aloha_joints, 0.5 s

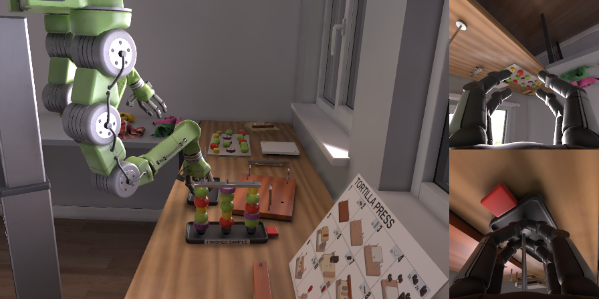R joints -26 -18 27 99 146 106 58, 440 -26 36, 31 14 -94, -40 92 1, 0, tips 21 0 145, 18 10 147, -18 7 146, -18 -4 146. L joints 38 -17 43 114 147 130 27, 451 413 246, 59 16 -79, -26 97 1, 44, tips 18 30 146, 18 -30 147, -18 -30 147, -18 30 147. Torso joints 746. Base. Camera -172 -1147 585, 51 81 -29, 85 -52 2
[0.661, -0.293, 0.745, 1.983, 2.562, 2.273, 0.479, 0.35, 0.018, 0.030, 0.146, 0.018, -0.030, 0.147, -0.018, -0.030, 0.147, -0.018, 0.030, 0.147, -0.446, -0.309, 0.466, 1.727, 2.548, 1.856, 1.019, 0.00, 0.021, 0.000, 0.145, 0.018, 0.010, 0.147, -0.018, 0.007, 0.146, -0.018, -0.004, 0.146, 0.746, 0.000, 0.000, 0.000]

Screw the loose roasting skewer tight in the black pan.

[0.659, -0.291, 0.746, 1.981, 2.560, 2.274, 0.480, 0.35, 0.019, 0.030, 0.146, 0.018, -0.030, 0.147, -0.018, -0.030, 0.146, -0.018, 0.031, 0.146, -0.630, -0.169, 0.434, 1.598, 2.133, 2.081, 1.874, 0.00, 0.018, 0.027, 0.125, 0.018, -0.035, 0.112, -0.018, -0.035, 0.114, -0.018, 0.037, 0.112, 0.746, 0.000, 0.000, 0.000]
